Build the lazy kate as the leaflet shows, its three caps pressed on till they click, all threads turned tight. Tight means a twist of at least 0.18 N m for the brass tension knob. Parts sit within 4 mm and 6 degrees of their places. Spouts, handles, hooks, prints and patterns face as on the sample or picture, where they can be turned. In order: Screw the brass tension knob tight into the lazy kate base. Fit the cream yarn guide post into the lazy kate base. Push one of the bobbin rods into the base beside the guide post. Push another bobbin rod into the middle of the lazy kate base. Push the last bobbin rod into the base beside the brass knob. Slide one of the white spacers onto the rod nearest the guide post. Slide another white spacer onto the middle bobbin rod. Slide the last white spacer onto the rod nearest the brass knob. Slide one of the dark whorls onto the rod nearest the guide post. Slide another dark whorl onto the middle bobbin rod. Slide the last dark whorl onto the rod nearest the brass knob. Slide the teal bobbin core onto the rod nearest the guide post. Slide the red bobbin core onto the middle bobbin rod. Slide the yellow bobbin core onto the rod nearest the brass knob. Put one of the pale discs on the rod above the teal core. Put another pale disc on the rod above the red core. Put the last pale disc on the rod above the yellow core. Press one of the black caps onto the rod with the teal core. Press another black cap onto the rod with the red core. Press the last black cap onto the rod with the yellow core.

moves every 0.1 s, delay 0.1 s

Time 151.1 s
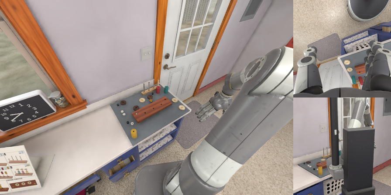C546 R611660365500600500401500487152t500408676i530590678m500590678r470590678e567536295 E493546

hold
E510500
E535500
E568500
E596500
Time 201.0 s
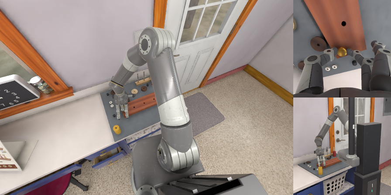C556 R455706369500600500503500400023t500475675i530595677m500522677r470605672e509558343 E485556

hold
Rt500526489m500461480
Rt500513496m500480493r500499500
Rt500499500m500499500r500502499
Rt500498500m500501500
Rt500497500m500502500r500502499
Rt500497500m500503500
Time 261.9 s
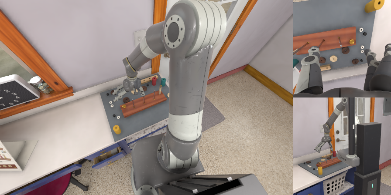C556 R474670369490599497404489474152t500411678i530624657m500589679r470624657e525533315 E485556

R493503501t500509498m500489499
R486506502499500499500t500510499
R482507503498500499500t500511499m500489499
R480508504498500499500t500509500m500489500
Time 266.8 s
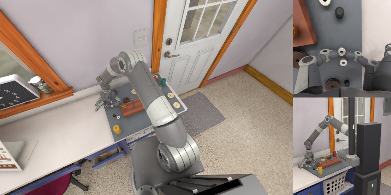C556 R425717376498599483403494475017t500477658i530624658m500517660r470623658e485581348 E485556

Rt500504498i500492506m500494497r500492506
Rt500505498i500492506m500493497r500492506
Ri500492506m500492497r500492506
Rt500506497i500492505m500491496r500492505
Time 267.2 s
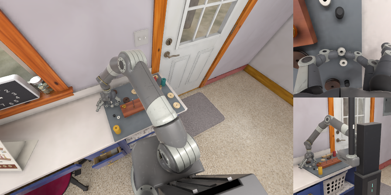C556 R425717376498599483403494475017t500477658i530614665m500517660r470614665e485581348 E485556

R500499500i500492505m500490496r500492505
R500490500i500492505r500492505
R503479500500501500500i500492505r500492505
R517471503500504500500i500492505r500492505
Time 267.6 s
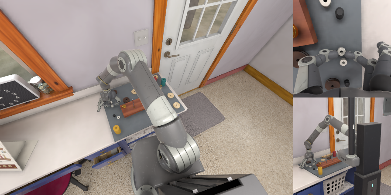C556 R425714376498599483403494475017t500477658i530606670m500517661r470606671e487577346 E485556

R532468506500507500500i500491504r500492504
R541469508500509500500
R544472507499509500500i500495502m500490495
R545473507499509500500r500497501
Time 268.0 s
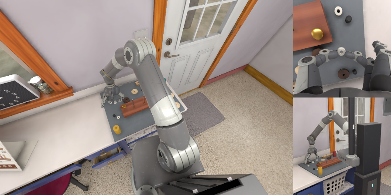C556 R439701379496599484401494486017t500477658i530596675m500517661r470597675e500563344 E485556

R545473509499510499500
R546473509499510499500
R545473508500510500500
R545473508500510500500
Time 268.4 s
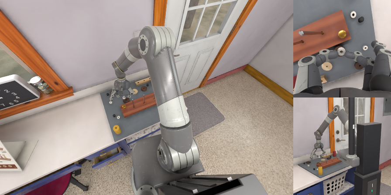C556 R460689383493599485400493501017t500477658i530595676m500517661r470595676e514551338 E485556

R546474508499510499500
R547478508499510499500
R548481509499510499500
R550485509499511500500
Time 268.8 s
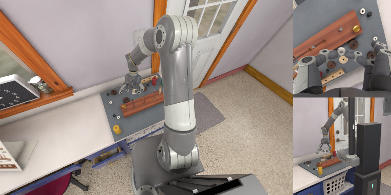C556 R483677387491599486402494519017t500477658i530595676m500517661r470595676e525543331 E485556

R551489509500511500500
R552492509500511499500
R550493509499511499500
R544495508499510500500
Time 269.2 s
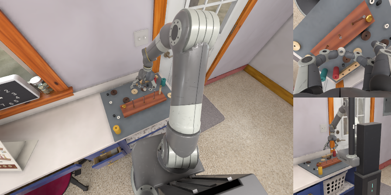C556 R503673390489599488406494533017t500477658i530595676m500517661r470595676e534540328 E485556

R536498506500507500500
R523504504500505499500
R511508502
R504506501
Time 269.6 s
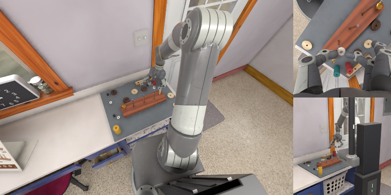C556 R517674393488599488410494543017t500477658i530595676m500517661r470595676e538541328 E485556

hold
hold
hold
hold
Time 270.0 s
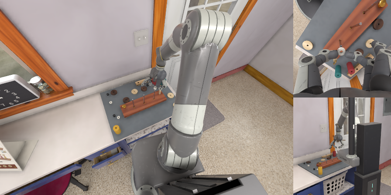C556 R517674393488599488410494543017t500477658i530595676m500517661r470595676e538541328 E485556

R499503498
R499506495
R499506494
R499505495
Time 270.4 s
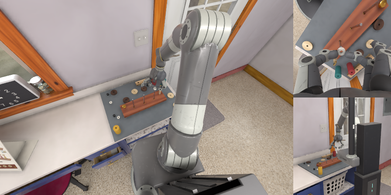C556 R517676391488599488410494543017t500477658i530595676m500517661r470595676e538541328 E485556

R499504498
R499504500
R500504500
R500504500
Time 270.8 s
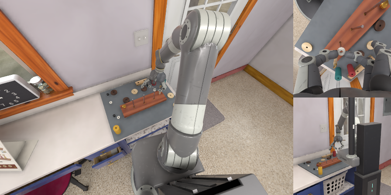C556 R516678391488599488410494543017t500477658i530595676m500517661r470595676e538541329 E485556

R500505499
R500504500
R500502500
hold
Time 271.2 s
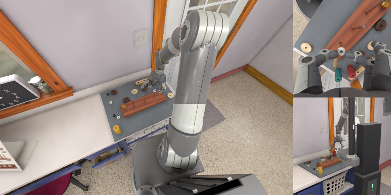C556 R516680391488599488410494543017t500477658i530595676m500517661r470595676e538542330 E485556

hold
R500506500
R500512500
R500520500
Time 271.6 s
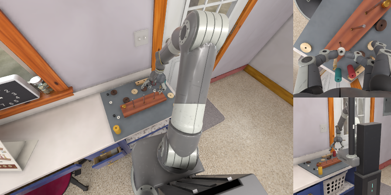C556 R516682391488599488410494543017t500477658i530595676m500517661r470595676e538543331 E485556

R500527500
R500532500
R500532500
R500531500
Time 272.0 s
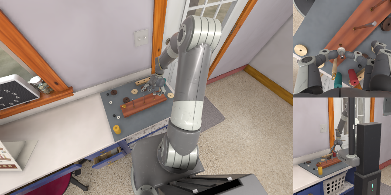C556 R516696390488599488410495543017t500477658i530595676m500517661r470595676e538550339 E485556

R500528500
R500520500t500506498m500490494
R500512500t500504498m500492495
R500506500t500501500m500497499
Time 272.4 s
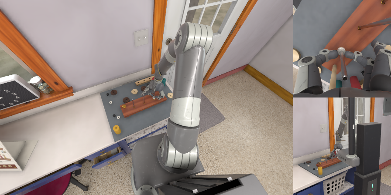C556 R516705391488599488410494543016t500477659i530595676m500517660r470595676e539556344 E485556

Rt500499500m500501501
Rt500498500m500503501
Rt500496499m500505500
Rt500498500i500510495m500505500r500510495
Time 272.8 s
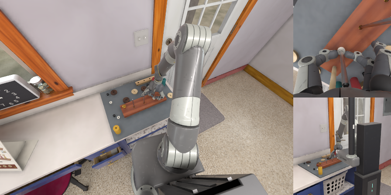C556 R516706391488599488410494543019t500476659i530595676m500518661r470595676e539556344 E485556

Rt500500499i500516491r500517491
Ri500517491r500517491
Ri500516490r500516490
Rt500501500i500513491m500500499r500515489
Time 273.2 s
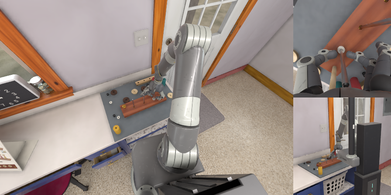C556 R516706391488599488410494543024t500475658i530611667m500522661r470611668e539556344 E485556

Ri500511491
Rr500507494
Rr500503497
R501499500i500502498r500502498
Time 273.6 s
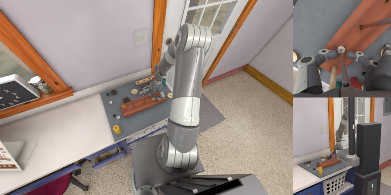C556 R516706391488599488410494543023t500476658i530623658m500522660r470623659e539556344 E485556

R501490500
R500477500
R500462500
R500452499
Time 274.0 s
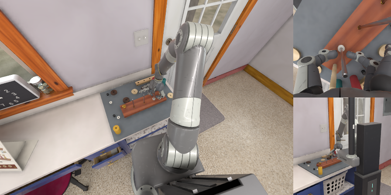C556 R516696391488599489410494543023t500476658i530624657m500522660r470624657e539550339 E485556

R500447499
R499447500
R497448500
R492453500t500498500m500502500
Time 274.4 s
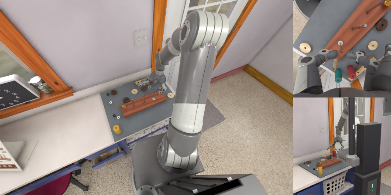C556 R516673391488599489410494543023t500476658i530624657m500522660r470624657e538539325 E485556

R474476499
R456502498
R447516498
R448518497
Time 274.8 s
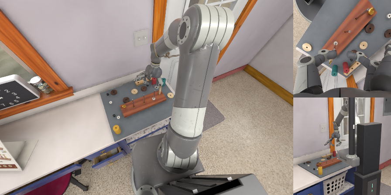C556 R503668390488599488410494543026t500474658i530624657m500524660r470624657e531539325 E485556

R449518496
R449518496
R449520497
R451522497
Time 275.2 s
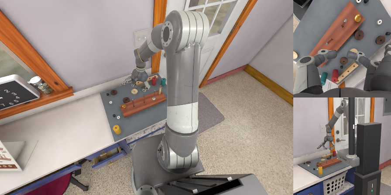C556 R480677388489599488410495543027t500474658i530624657m500524660r470624657e521544332 E485556

R452523497
R452523497
R452523497
R452524497
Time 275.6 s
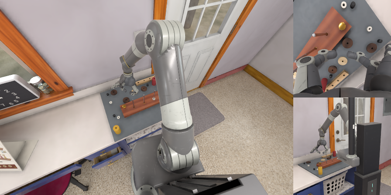C556 R458687387489599488410495543027t500474658i530624657m500524660r470624657e509553339 E485556

R452524497
R453524497
R453524497
R455523498
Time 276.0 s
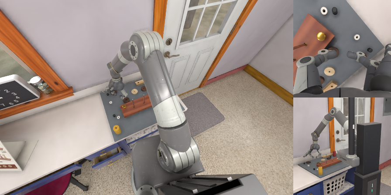C556 R434699385489599488410495543027t500474658i530624657m500524660r470624657e495565343 E485556

R462523498
R472523499
R485519499
R495514500
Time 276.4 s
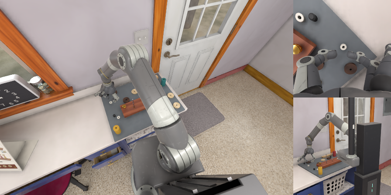C556 R422708385489599488410495543027t500474658i530624657m500524660r470624657e485576345 E485556

R500507500
R501502500
hold
hold
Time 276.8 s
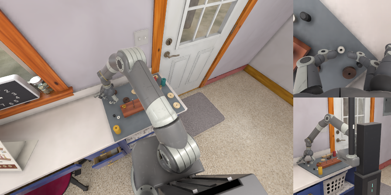C556 R421711385488599488410494543027t500474658i530624657m500524660r470624657e485577345 E485556

hold
R500507501
R500515501
R500516501
R500511500
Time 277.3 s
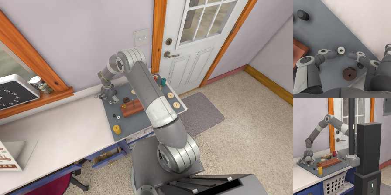C556 R421715385488599488410495543027t500474658i530624657m500524660r470624657e484580346 E485556

R501505500
R500501500
hold
R500500500t500505500m500496500
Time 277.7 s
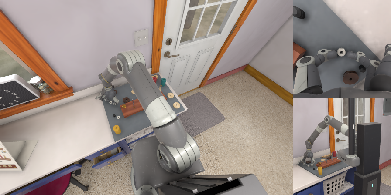C556 R421717385488599488410494543027t500474658i530624657m500524660r470624657e484581347 E485556

Rt500506500m500495500
Rm500495500
Rt500504500m500495500
Rt500498500m500499500
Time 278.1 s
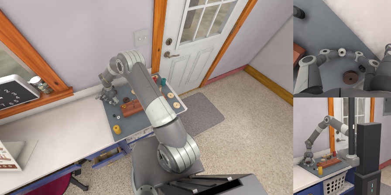C556 R421717385488599488410494543018t500478658i530624657m500519661r470624657e484581347 E485556

Rt500500499i500498502m500496498r500498502
Rt500501498i500496504m500495497r500493505
Rt500503498i500494505r500493506
Ri500492506m500496499r500492506
Rt500503499i500492506r500493505
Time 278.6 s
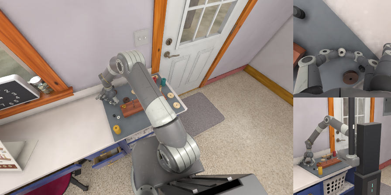C556 R421717385488599488410494543017t500478657i530618662m500518659r470618663e484581347 E485556

Rt500504499i500492506m500494498r500492506
R500499500i500492505r500492505
R501491500t500505498i500492505m500492497r500492505
R504481500500501500500t500506497i500492505m500491496r500492505
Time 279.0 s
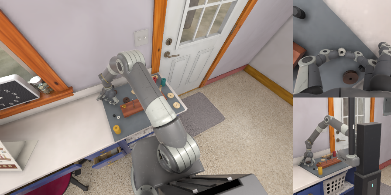C556 R421716385488599488410494543016t500478658i530609668m500518660r470608669e484580346 E485556

R515472499500502500500i500492505r500492505
R527467498500504500500i500492504r500492505
R535467499500505500500i500491504r500493504
R540469499499505500500
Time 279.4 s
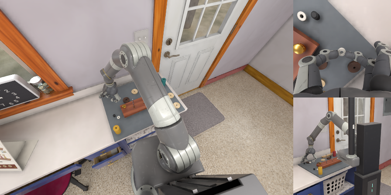C556 R432702385487599490412494548016t500478658i530599674m500518660r470599674e493566343 E485556

R541471498499505500500
R541471498499505500500i500498502r500498501
R542471498499506499500
R543473498499506499500
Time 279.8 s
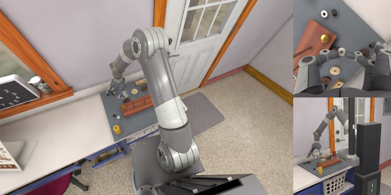C556 R450689384486599491417493555016t500478658i530596676m500518660r470597676e506552337 E485556

R544476498499505500500
R546479499499506500500
R547481499500506499500
R547482498499506499500
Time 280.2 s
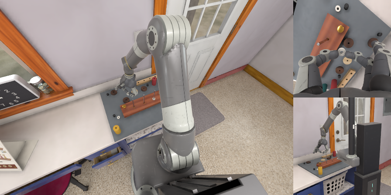C556 R472679383485599492423493563016t500478658i530595676m500518660r470597676e518542329 E485556

R546484498499506499500
R546488498499506499500
R541493498499505500500
R533497499500504500500
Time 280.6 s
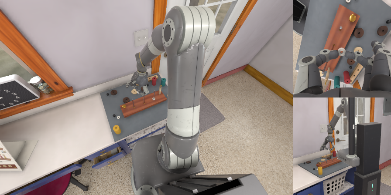C556 R491674382484598493428493569016t500478658i530595676m500518660r470597676e527537322 E485556

R523500500500503499500
R514502499500502499500
R506502500
R502500500
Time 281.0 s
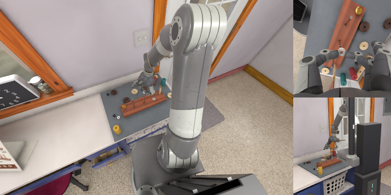C556 R497675382485599494430494571016t500478658i530595676m500518660r470597676e529536321 E485556

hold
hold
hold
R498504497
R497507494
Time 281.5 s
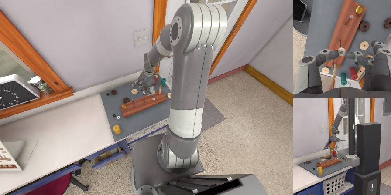C556 R496676381485599494430494571016t500478658i530595676m500518660r470597676e529536321 E485556

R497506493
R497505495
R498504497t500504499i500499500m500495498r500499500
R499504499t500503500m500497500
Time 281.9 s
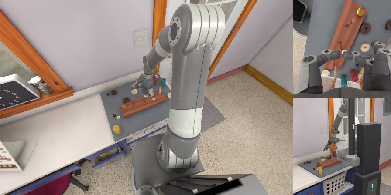C556 R495678379485599494430494571002t500484655i530595677m500509656r470596676e529536321 E485556

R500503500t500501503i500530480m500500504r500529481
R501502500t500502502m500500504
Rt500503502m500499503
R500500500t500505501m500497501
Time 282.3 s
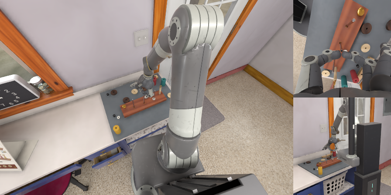C556 R495678380485599494430494571000t500485658i530622659m500509660r470622659e529537322 E485556

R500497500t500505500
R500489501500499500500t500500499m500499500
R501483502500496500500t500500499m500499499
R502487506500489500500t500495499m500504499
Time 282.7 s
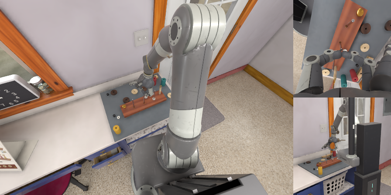C556 R496674380485599493428494569000t500487658i530625657m500508661r470624657e529535320 E485556

R502495510500484500500t500490500m500512499
R502501511499482500500t500487502m500515500
R502502511500481500500t500489501m500513500
R502503511500481500500t500494500
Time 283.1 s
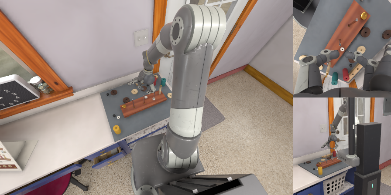C556 R497673384487599489412494547021t500477659i530625657m500521660r470625657e530538324 E485556

R502504511500482500500t500497499m500503500
R502505511500482500500
R502504511500482500500
R502504510500482500500
